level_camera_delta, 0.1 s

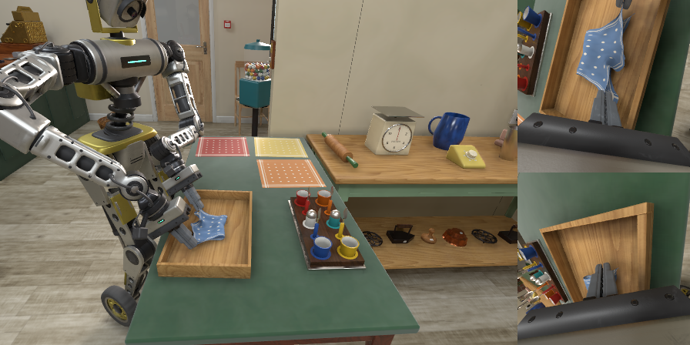R -153 508 563, 57 82 3, -82 57 -6, 2. L -165 510 733, 55 76 -35, -82 57 -6, 2. Base. Camera 543, 2 46 89, 100 -4 0

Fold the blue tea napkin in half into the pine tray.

R503498500500500500516 L502498500500500500516 B500500500
